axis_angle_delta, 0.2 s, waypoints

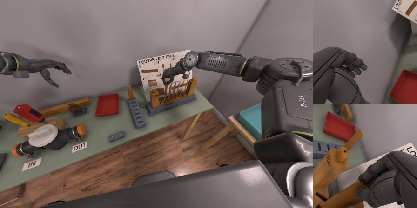R 589 -158 1015, 3 6 -100, 52 85 7, 0, tips 12 33 104, 20 45 106, 5 45 105, -9 35 47, -18 35 43. L 563 327 1141, 16 -8 -98, -89 42 -18, 66, tips 12 0 104, 18 -78 106, 3 -79 105, -11 -79 102, -23 -80 90. Base. Head -10 52. Camera 128 -13 1433, 60 -11 -79, -18 -98 0

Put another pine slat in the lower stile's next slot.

right position: -0.2 0.2 -1.0; rotation: -0.71 0.20 -0.67 0.6; thumb: 0.7 4.0 -2.9; index: -0.5 -2.3 -1.3; middle: -0.1 -2.1 -1.4; ring: 0.0 0.0 0.0; little: 0.0 0.0 0.0
left position: 0.0 0.0 0.0; gripper: 6.6; thumb: 0.0 0.1 0.1; index: 0.0 0.0 0.0; middle: 0.0 -0.1 0.0; ring: 0.0 0.0 0.0; little: 0.0 0.0 0.0
base: 0.0 0.0 0.0
